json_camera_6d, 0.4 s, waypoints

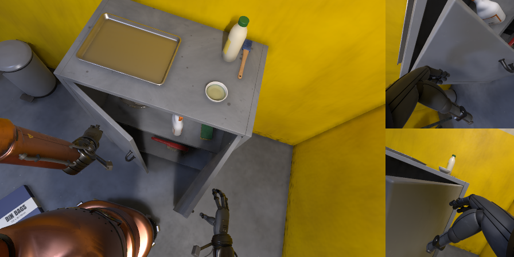R 57 266 726, -42 -28 86, 48 -87 -5, 81, tips 13 -10 103, 18 88 105, 4 90 105, -11 90 102. L -356 55 745, -41 36 83, -13 88 -45, 81, tips 13 10 103, 18 -89 104, 3 -89 105, -11 -90 102. Camera 1572, 13 -35 -93
{"right": {"position": [0.057, 0.266, 0.726], "rotation": [-0.769, -0.394, -0.503, 0.482, -0.875, -0.053], "gripper": 0.081, "thumb": [0.013, -0.010, 0.103], "index": [0.018, 0.088, 0.105], "middle": [0.004, 0.090, 0.105], "ring": [-0.011, 0.090, 0.102]}, "left": {"position": [-0.356, 0.055, 0.745], "rotation": [0.901, 0.296, 0.318, -0.131, 0.883, -0.451], "gripper": 0.081, "thumb": [0.013, 0.010, 0.103], "index": [0.018, -0.089, 0.104], "middle": [0.003, -0.089, 0.105], "ring": [-0.011, -0.090, 0.102]}}

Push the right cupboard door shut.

{"right": {"position": [0.054, 0.263, 0.727], "rotation": [-0.772, -0.387, -0.504, 0.477, -0.877, -0.056], "gripper": 0.081, "thumb": [0.013, -0.010, 0.103], "index": [0.018, 0.089, 0.104], "middle": [0.004, 0.089, 0.106], "ring": [-0.011, 0.090, 0.102]}, "left": {"position": [-0.355, 0.054, 0.745], "rotation": [0.901, 0.296, 0.317, -0.132, 0.884, -0.449], "gripper": 0.081, "thumb": [0.013, 0.010, 0.103], "index": [0.018, -0.089, 0.104], "middle": [0.003, -0.089, 0.105], "ring": [-0.011, -0.090, 0.102]}}
